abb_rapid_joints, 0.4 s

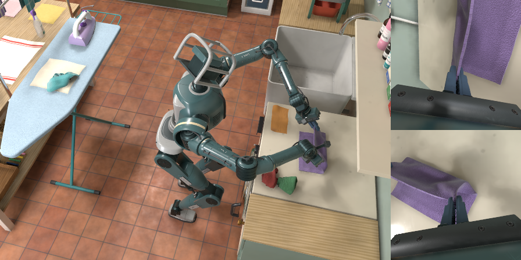R joints 105 31 -108 76 -76 49 1, 639 -108 919, 42 37 -83, 66 -75 0, 4. L joints 116 22 -124 90 75 -46 -18, 627 85 921, 65 -10 -76, -75 8 -65, 3. Torso joints 283. Base. Camera 309 -1239 2458, -14 60 -79, 97 24 0
T_ROB_R: MoveAbsJ [104.9,30.9,-108.3,76.3,-75.9,49.0,1.2], vmax, fine, tool0;
T_ROB_R: g_MoveTo 4.3;
T_ROB_L: MoveAbsJ [116.3,21.7,-124.0,89.8,75.0,-46.4,-18.0], vmax, fine, tool0;
T_ROB_L: g_MoveTo 2.9;
Set_torso [283.3];
Set_base [0.0,0.0,0.0];

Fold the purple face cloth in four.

T_ROB_R: MoveAbsJ [106.8,35.2,-114.0,88.0,-84.0,39.4,13.6], vmax, fine, tool0;
T_ROB_R: g_MoveTo 0.0;
T_ROB_L: MoveAbsJ [115.7,23.3,-125.7,99.8,58.5,-48.9,-0.2], vmax, fine, tool0;
T_ROB_L: g_MoveTo 0.0;
Set_base [-0.1,0.1,0.0];
